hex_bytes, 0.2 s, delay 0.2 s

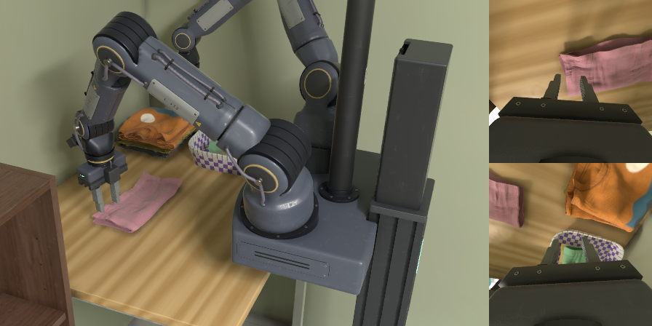R -142 715 1617, 0 100 0, -2 0 100, 44. L -307 801 1265, 4 100 8, 63 -9 77, 38. Base. Camera 866, 1 48 88, 100 -3 0

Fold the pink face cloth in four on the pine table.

76D8AE7E280D80091C9837C38088127E88116E9A11800800800
